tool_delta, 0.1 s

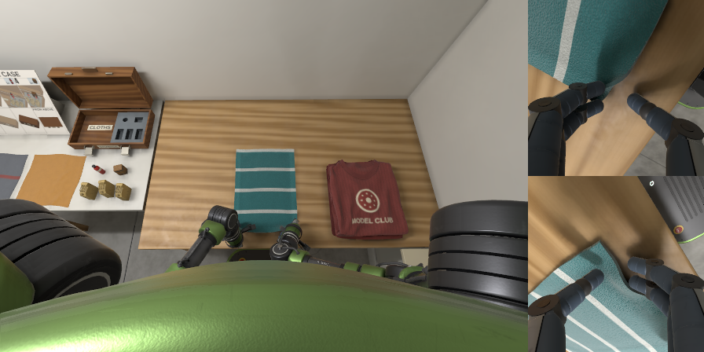R 98 996 160, 0 96 27, -56 22 -80, 27, tips 0 -22 146, 12 21 147, -12 22 146. L -109 996 158, 1 96 27, 30 25 -92, 25, tips 0 21 145, 12 -20 147, -12 -21 147. Base. Head 0 68. Camera 1025, 0 93 38, 100 0 0

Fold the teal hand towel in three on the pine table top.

R509509497495504504499t500499500i500501500m500500500 L494511496494498505501t500501500i500500500m500500500 B500500500 E499500
